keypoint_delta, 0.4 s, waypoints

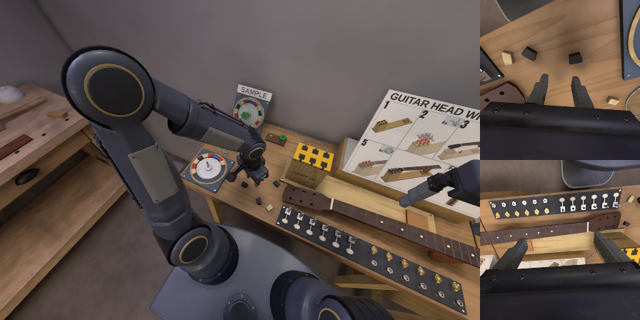R 382 326 104, 0 100 0, -90 0 44, 110. L 50 578 316, 10 99 5, -62 2 79, 38. Base. Camera 649, 0 82 57, 100 0 0

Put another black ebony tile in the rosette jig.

R501500500499501500499500500 L593531508519498509496501495 B500500500
